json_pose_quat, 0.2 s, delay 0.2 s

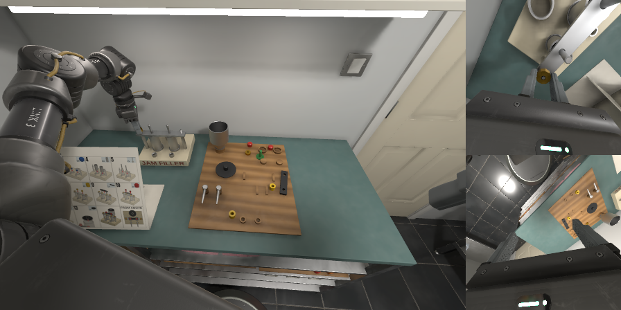R 266 -182 488, 11 16 -98, 20 96 18, 110. L 554 641 158, 0 0 -100, -71 -70 0, 26. Base. Head 21 46. Camera 125 30 645, 64 25 -72, 36 -93 0
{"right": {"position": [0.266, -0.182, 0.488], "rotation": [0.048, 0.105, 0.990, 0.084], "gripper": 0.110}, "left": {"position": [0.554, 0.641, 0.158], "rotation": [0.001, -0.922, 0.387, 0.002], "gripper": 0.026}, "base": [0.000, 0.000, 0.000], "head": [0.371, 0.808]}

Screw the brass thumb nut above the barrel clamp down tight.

{"right": {"position": [0.266, -0.183, 0.488]}, "left": {"position": [0.555, 0.639, 0.159], "rotation": [-0.001, -0.942, 0.337, -0.001], "gripper": 0.041}, "head": [0.369, 0.807]}
